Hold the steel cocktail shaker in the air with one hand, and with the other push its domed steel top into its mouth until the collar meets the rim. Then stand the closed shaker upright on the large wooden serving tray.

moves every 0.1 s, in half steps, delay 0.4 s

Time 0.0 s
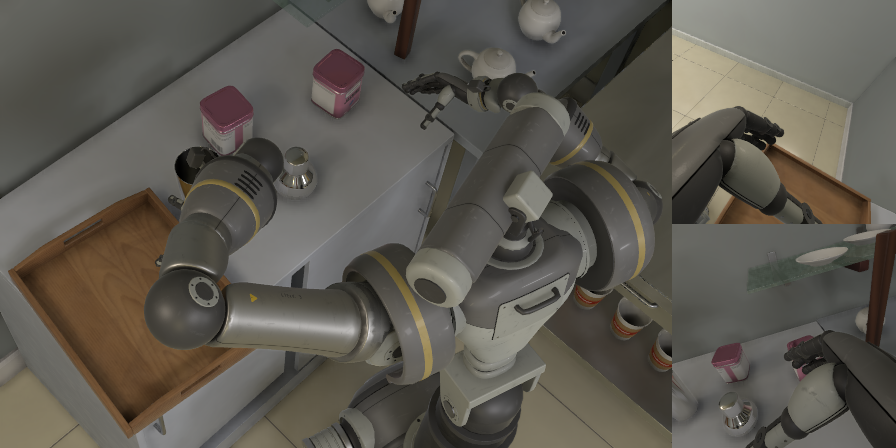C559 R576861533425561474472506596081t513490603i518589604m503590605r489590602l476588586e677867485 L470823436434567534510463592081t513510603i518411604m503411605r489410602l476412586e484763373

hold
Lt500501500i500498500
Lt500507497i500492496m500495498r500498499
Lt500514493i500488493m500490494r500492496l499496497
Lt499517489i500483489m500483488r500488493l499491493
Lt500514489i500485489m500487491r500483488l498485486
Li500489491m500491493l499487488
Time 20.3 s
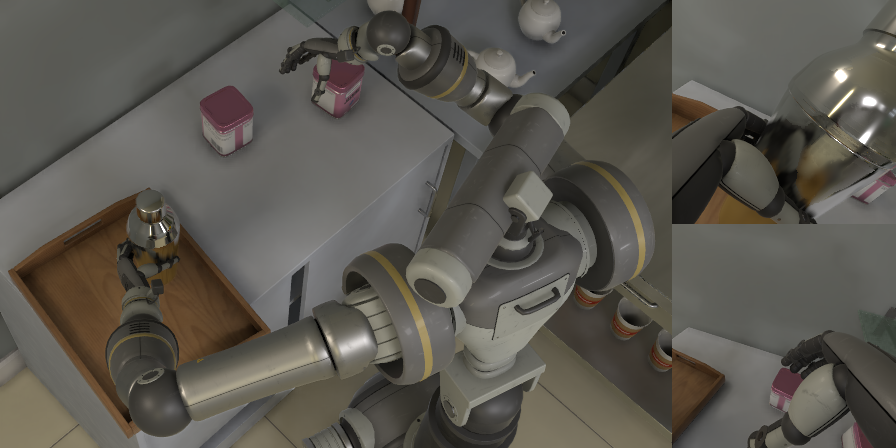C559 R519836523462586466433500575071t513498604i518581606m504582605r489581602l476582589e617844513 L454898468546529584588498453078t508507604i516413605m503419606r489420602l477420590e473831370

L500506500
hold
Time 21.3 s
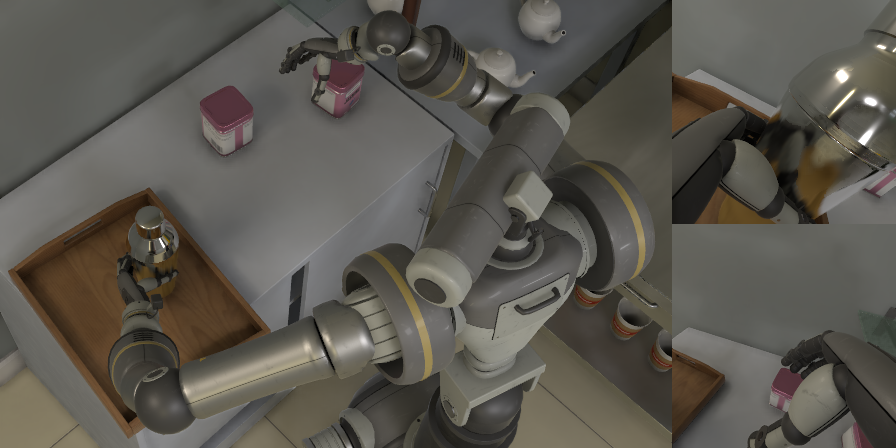C559 R519836523462586466433500575071t513498604i518581606m504582605r489581602l476582589e617844513 L454905468546528584588498453078t508506604i516413605m503419606r489419602l477420590e474836372

L500510500
L500514500
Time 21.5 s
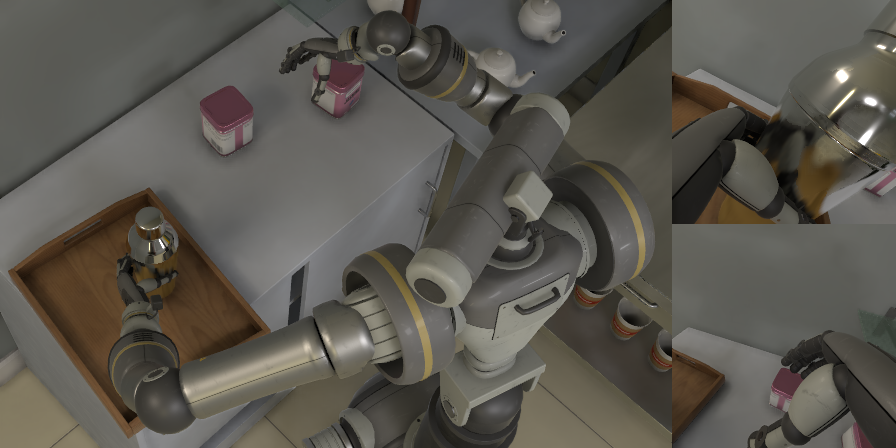C559 R519836523462586466433500575071t513498604i518581606m504582605r489581602l476582589e617844513 L454906468546528584588498453078t508506604i516413605m503419606r489419602l477420590e474837373

L500500500500500500500r501504501
hold
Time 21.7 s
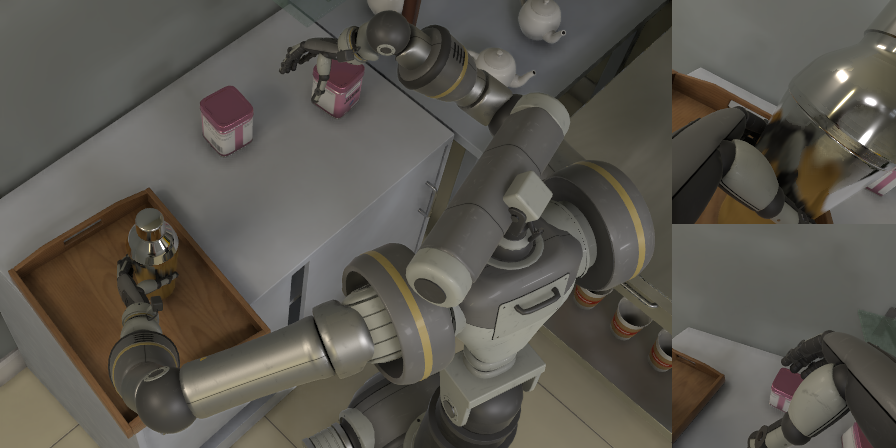C559 R519836523462586466433500575071t513498604i518581606m504582605r489581602l476582589e617844513 L454907468546528584588499453078t508506604i516413605m503419606r489419602l477420590e475838373

hold
Lt501451497i499523503r501506500
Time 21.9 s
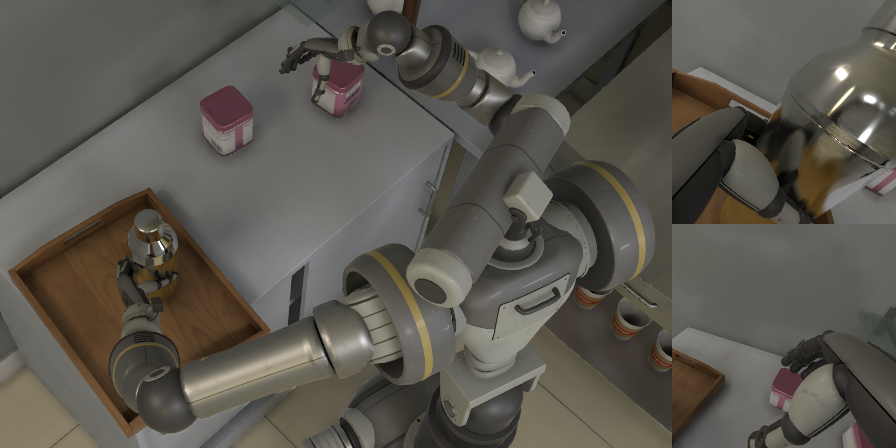C559 R519836523462586467433500575071t513498604i518581606m504582605r489581602l476582589e617844513 L454907468546528585588499453078t510506604i517413605m503419606r490420602l477420590e475839374

hold
hold
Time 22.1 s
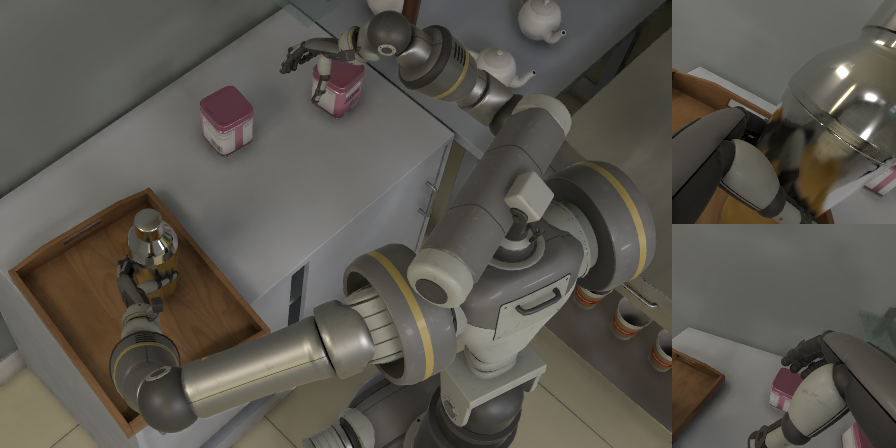C559 R519836523462586466433500575071t513498604i518581606m504582605r489581602l476582589e617844513 L454907468546528585588499453078t510506604i517413605m503419606r490420602l477420590e475838373

hold
L500498500
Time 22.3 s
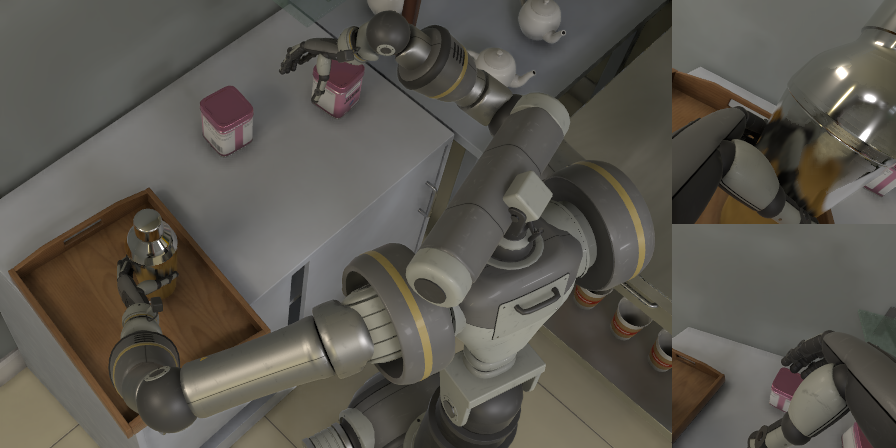C559 R519836523462586466433500575071t513498604i518581606m504582605r489581602l476582589e617844513 L454907468546528585588499453078t510506604i517413605m503419606r490419602l477420590e475838373

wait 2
L500500500
Lt500473502i499512503m501507500r500503500l500499500
Lt500498500i500501500m500501500r500501500l500499500
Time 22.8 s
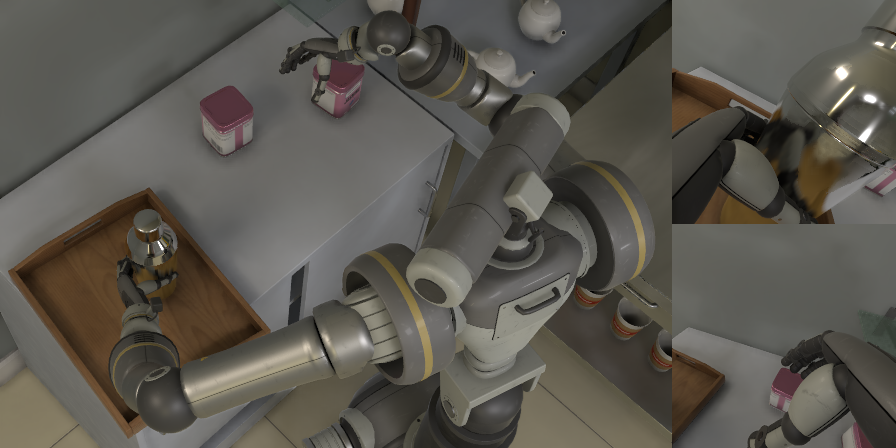C559 R519836523462586466433500575071t513498604i518581606m504582605r489581602l476582589e617844513 L454907468546528584588498453078t509506604i517413605m503419606r490420602l477420590e475838373

Lt500501500i500499500m500499500r500499500
hold
Lt500498501i500499500m500499500r500498500l500499499
Lt500497501i500499500m500499500l500498499
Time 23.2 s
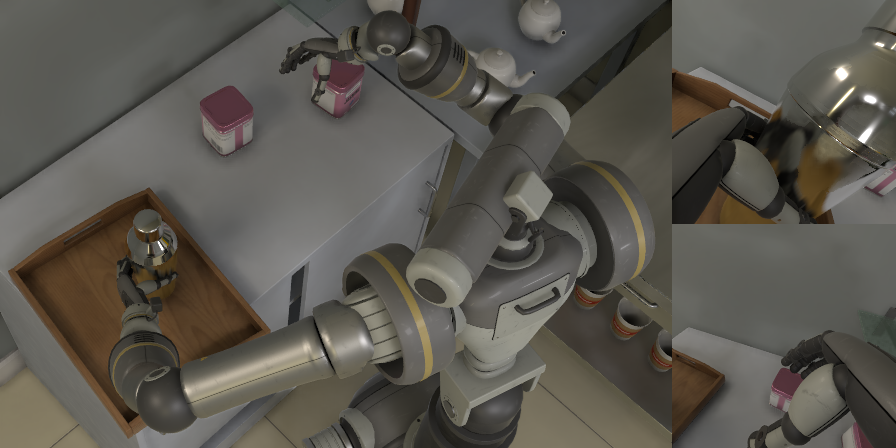C559 R519836523462586466433500575071t513498604i518581606m504582605r489581602l476582589e617844513 L454907468546528585588499453080t508508603i517413605m503418606r489419602l477419590e475838373

Lt500499500i500496498m500495500r500496500l500495498
Lt502505498i500492495m501488497r500490499l499490495
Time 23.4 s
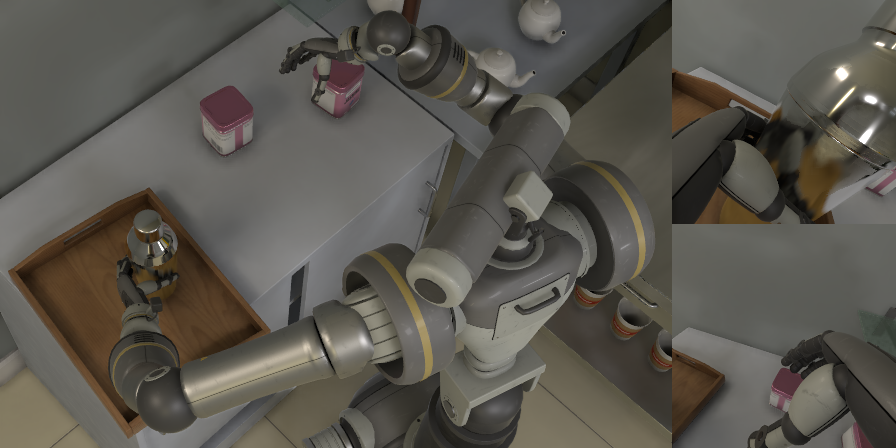C559 R519836523462586466433500575071t513498604i518581606m504582605r489581602l476582589e617844513 L454907468546528585588499453081t509511602i517411604m503417606r489419602l477420590e475838373

Lt503510495i500487492m501486495r500486496l499485491
Lt503511494i501484488m500488493r500486493
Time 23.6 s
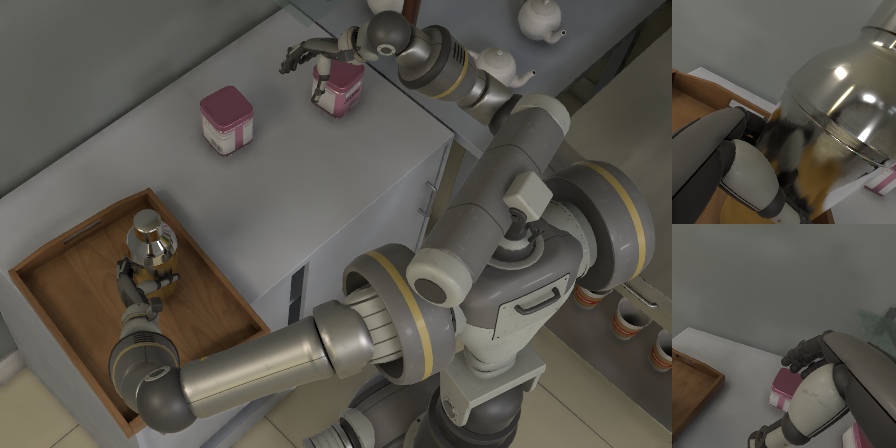C559 R519836523462586466433500575071t513498604i518581606m504582605r489581602l476582589e617844513 L454907468546528584588499453081t509512603i517410604m503416606r489417602l478421590e475838373

Li501488491m500492494l499490492
Li501497497r500494496
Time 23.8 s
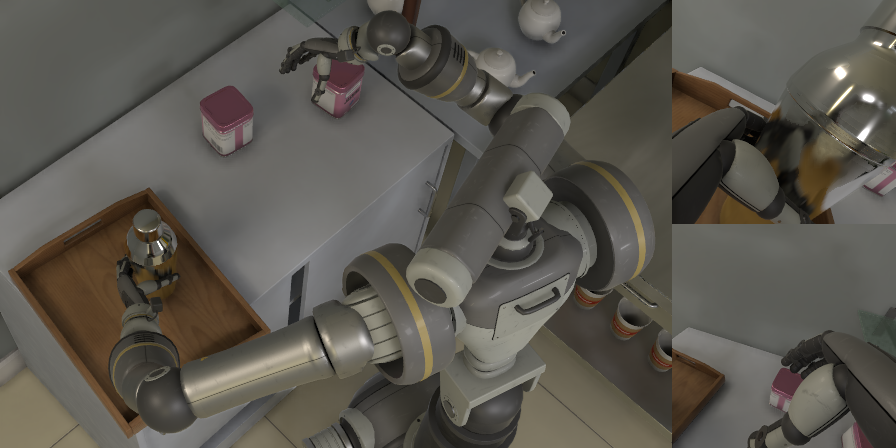C559 R519836523462586466433500575071t513498604i518581606m504582605r489581602l476582589e617844513 L454907468546528585588499453081t509512602i517408603m503411605r489413602l477416588e475838373

Li500503502
Lt503500499i500505503
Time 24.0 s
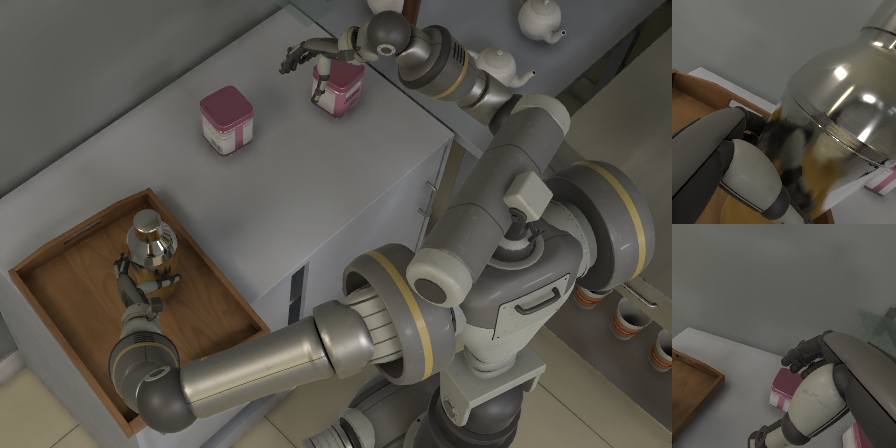C559 R519836523462586466433500575071t513498604i518581606m504582605r489581602l476582589e617844513 L454907468546528585588499453081t511520598i517398598m503402601r489403598l477407582e475838373

Lt498500499
Lt500500499
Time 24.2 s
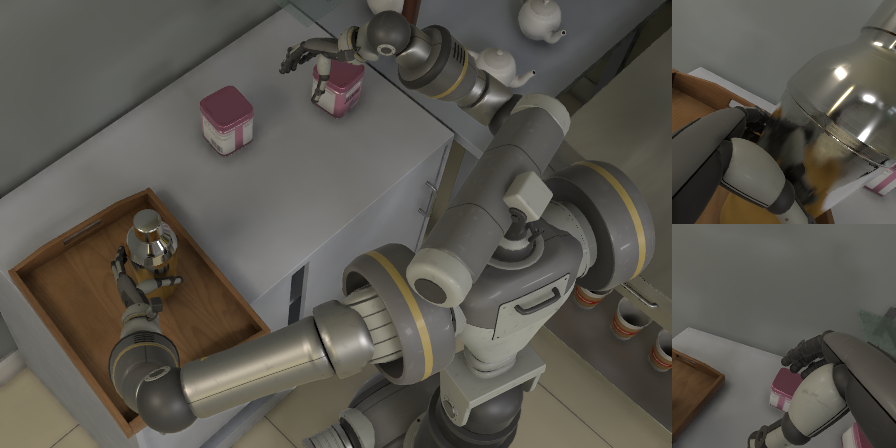C559 R519836523462586466433500575071t513498604i518581606m504582605r489581602l476582589e617844513 L454907468546528585588499453081t512523597i518394593m503398598r489399595l476402578e475838373

L499500498
L498498492
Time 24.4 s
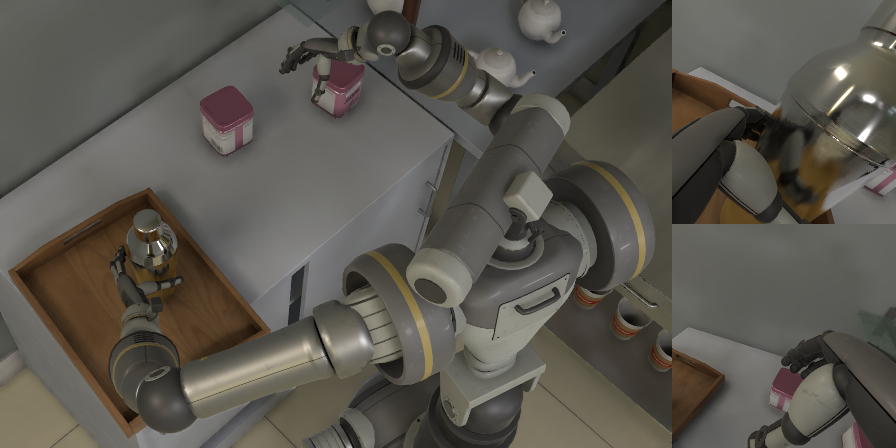C559 R519836523462586466433500575071t513498604i518581606m504582605r489581602l476582589e617844513 L454907468546528585588499453081t513523597i518397596m503398598r489398594l476401577e475838373

L494494483498500501500
L488490472
L480484463
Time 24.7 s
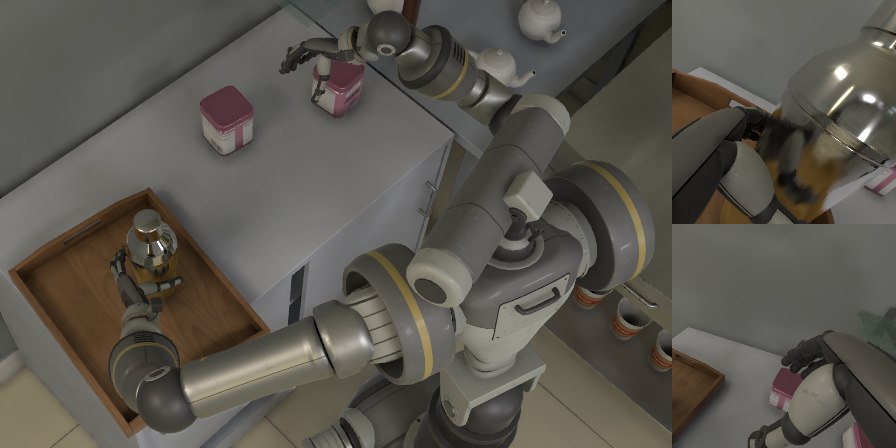C559 R519836523462586466433500575071t513498604i518581606m504582605r489581602l476582589e617844513 L454907468546528585588499453081t512523596i518399596m503398597r489398594l476401577e475838373

L473478453t500501500
L471472445
